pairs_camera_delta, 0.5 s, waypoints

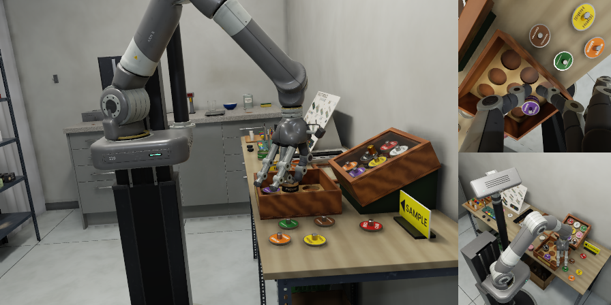R 190 70 1065, 8 97 23, -76 21 -62, 7, tips 0 -18 174, 30 119 162, 0 12 176, -30 119 162. Base. Camera 439, -8 -97 -23

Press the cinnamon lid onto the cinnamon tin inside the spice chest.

position x=+63 y=+24 z=-83 rotation rx=+0.5 ry=+9.9 rz=+2.4 grip=+14 thumb thumb_x=+0 thumb_y=-5 thumb_z=+2 index index_x=+0 index_y=+6 index_z=-6 middle middle_x=+0 middle_y=+8 middle_z=+3 ring ring_x=+0 ring_y=+3 ring_z=-2 | base forward=+0 left=+0 turn_left=+0.0
